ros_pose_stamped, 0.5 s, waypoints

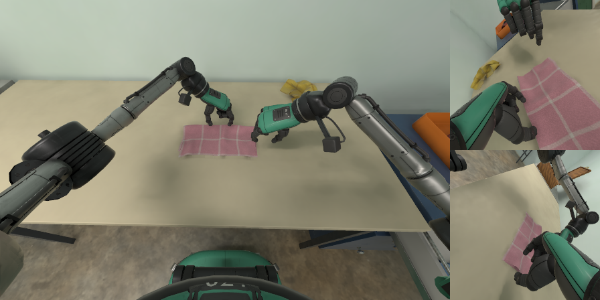R 467 -121 866, 25 -1 -97, 5 100 0, 24, tips 15 19 125, 15 74 126, 7 43 74, -10 40 66, -21 39 60. L 593 19 810, -1 0 -100, 1 100 0, 36, tips 15 -12 124, 15 -82 125, 6 -43 74, -10 -40 66, -21 -39 59. Base. Head 0 45. Camera 148 0 1254, 58 0 -81, 0 -100 0
right_pose: {position: {x: 0.4667, y: -0.1210, z: 0.8659}, orientation: {x: 0.027, y: 0.992, z: -0.004, w: 0.124}}
right_gripper: {position: 0.0244}
right_thumb: {thumb_x: 0.0147, thumb_y: 0.0194, thumb_z: 0.1246}
right_index: {index_x: 0.0150, index_y: 0.0743, index_z: 0.1255}
right_middle: {middle_x: 0.0067, middle_y: 0.0434, middle_z: 0.0737}
right_ring: {ring_x: -0.0098, ring_y: 0.0404, ring_z: 0.0660}
right_little: {little_x: -0.0214, little_y: 0.0394, little_z: 0.0599}
left_pose: {position: {x: 0.5925, y: 0.0190, z: 0.8096}, orientation: {x: -0.006, y: -1.000, z: 0.000, w: 0.003}}
left_gripper: {position: 0.0360}
left_thumb: {thumb_x: 0.0145, thumb_y: -0.0117, thumb_z: 0.1241}
left_index: {index_x: 0.0149, index_y: -0.0819, index_z: 0.1253}
left_middle: {middle_x: 0.0065, middle_y: -0.0435, middle_z: 0.0745}
left_ring: {ring_x: -0.0101, ring_y: -0.0403, ring_z: 0.0657}
left_little: {little_x: -0.0214, little_y: -0.0388, little_z: 0.0592}
base: {forward: 0.0000, left: 0.0000, turn_left: 0.000}
head: {pan: 0.001, tilt: 0.786}

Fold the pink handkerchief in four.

right_pose: {position: {x: 0.4669, y: -0.1208, z: 0.8657}, orientation: {x: 0.027, y: 0.992, z: -0.004, w: 0.124}}
right_thumb: {thumb_x: 0.0149, thumb_y: 0.0197, thumb_z: 0.1246}
right_index: {index_x: 0.0150, index_y: 0.0742, index_z: 0.1256}
right_middle: {middle_x: 0.0067, middle_y: 0.0434, middle_z: 0.0732}
right_ring: {ring_x: -0.0098, ring_y: 0.0402, ring_z: 0.0656}
right_little: {little_x: -0.0211, little_y: 0.0394, little_z: 0.0600}
left_pose: {position: {x: 0.5887, y: 0.0190, z: 0.7964}, orientation: {x: -0.006, y: -1.000, z: -0.005, w: 0.003}}
left_gripper: {position: 0.0361}
left_thumb: {thumb_x: 0.0147, thumb_y: -0.0114, thumb_z: 0.1241}
left_index: {index_x: 0.0149, index_y: -0.0821, index_z: 0.1253}
left_middle: {middle_x: 0.0064, middle_y: -0.0435, middle_z: 0.0746}
left_ring: {ring_x: -0.0103, ring_y: -0.0406, ring_z: 0.0650}
left_little: {little_x: -0.0211, little_y: -0.0389, little_z: 0.0592}
base: {forward: -0.0001, left: -0.0001, turn_left: 0.000}
